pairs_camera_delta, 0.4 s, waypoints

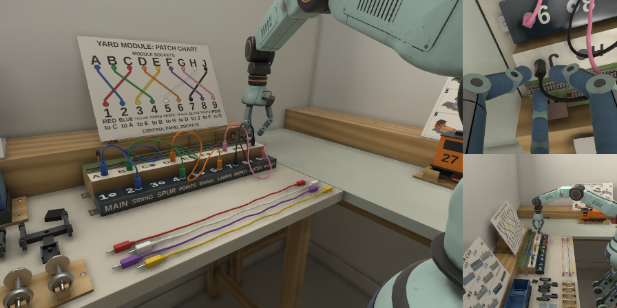R 74 -74 889, -4 94 33, -99 -8 12, 23, tips 0 -19 146, 17 10 147, -17 10 146. Base. Camera 326, 4 -94 -33

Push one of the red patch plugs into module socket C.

position x=+5 y=-24 z=-15 rotation rx=+0.5 ry=-1.5 rz=-3.0 grip=-1 thumb thumb_x=+0 thumb_y=+0 thumb_z=+0 index index_x=-1 index_y=+0 index_z=+0 middle middle_x=+0 middle_y=+0 middle_z=+0
